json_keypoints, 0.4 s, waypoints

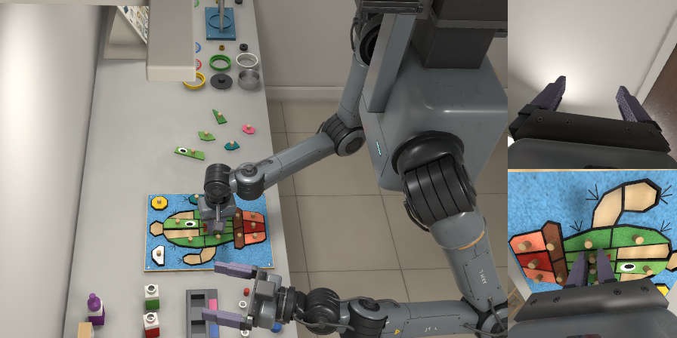R 398 -112 29, 0 0 -100, 98 18 0, 21. L 428 296 399, 97 -26 -3, 26 97 0, 94. Base. Camera 486 907 1470, -11 -65 -75, -99 8 8
{"right": {"points": [398.0, -111.9, 149.3, 377.9, -115.9, 29.3, 418.0, -108.7, 29.3]}, "left": {"points": [311.8, 326.7, 402.5, 442.3, 350.9, 398.4, 413.0, 240.7, 398.9]}, "base": [0.0, 0.0, 0.000]}

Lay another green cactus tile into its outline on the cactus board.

{"right": {"points": [398.6, -113.7, 172.5, 378.4, -117.6, 52.5, 418.5, -110.7, 52.4]}, "left": {"points": [311.8, 326.6, 402.2, 442.4, 350.8, 398.2, 413.0, 240.6, 398.6]}, "base": [0.0, -0.3, 0.000]}
